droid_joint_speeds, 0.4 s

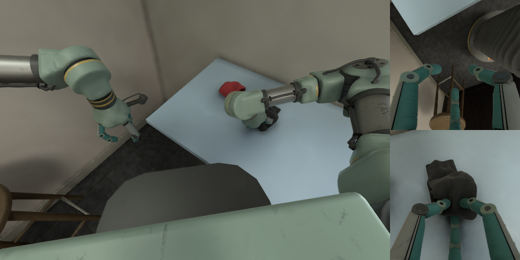R joints 84 42 -112 122 105 -139 -35, 448 -334 848, 25 -62 -74, -94 2 -33, 22, tips 0 -19 147, 17 9 147, -17 9 147. L joints 105 42 -109 125 -113 92 -75, 401 176 931, 0 1 -100, -63 -78 0, 60, tips 0 38 147, 33 -19 147, -33 -19 147. Torso joints 343. Base. Head -8 56. Camera 96 -10 1365, 55 -8 -83, -14 -99 0

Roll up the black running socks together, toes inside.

[-0.05, 0.03, 0.03, -0.03, -0.07, 0.03, -0.06, 1.00, 0.000, 0.035, -0.015, -0.038, -0.024, -0.019, 0.038, -0.021, -0.016, 0.00, 0.00, 0.00, 0.00, 0.00, 0.00, 0.00, 0.58, 0.000, 0.000, 0.000, 0.000, 0.000, 0.000, 0.000, 0.000, 0.000, 0.000, 0.000, 0.000, 0.000, 0.00, 0.00]
